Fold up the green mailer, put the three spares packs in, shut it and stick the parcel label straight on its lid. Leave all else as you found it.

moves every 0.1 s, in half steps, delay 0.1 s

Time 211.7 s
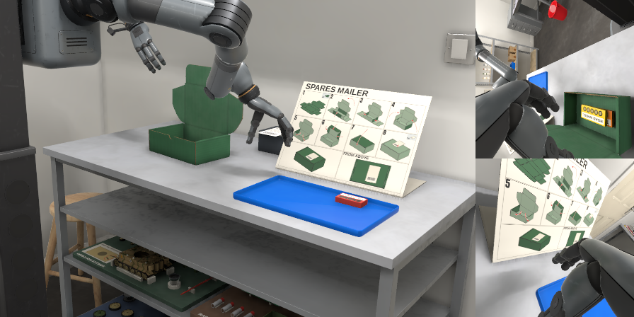C516 R528595635499600500600501495093t517491623i529601625m506602625r482602621e494508554 L431551722552582523482484597063t517493623i527414625m506414625r484414621e319506716

R594502415500532498500
R592504415500532498500
R592508415500532500500
R590514414500532500500
R590520416500532500500
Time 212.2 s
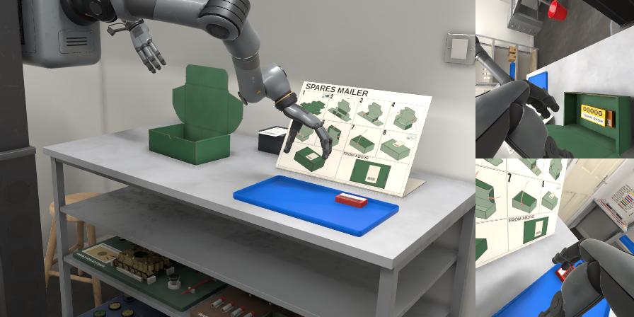C516 R553597612499600500594501467093t517491623i529601625m506602625r482602621e493504549 L431551722552582523482484597063t517493623i527414625m506414625r484414621e319506716

R589528418498532498500e503522521
R587534420498530498500e507532533
R580534427498528498500
R550522453500518500500
hold
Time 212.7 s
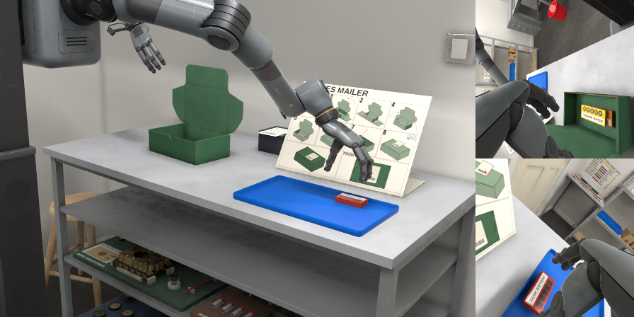C516 R577604589500600500581500441093t517491623i529601625m506602625r482602621e494511555 L431551722552582523482484597063t517493623i527414625m506414625r484414621e319506716

hold
R496498501498500498500
hold
hold
hold
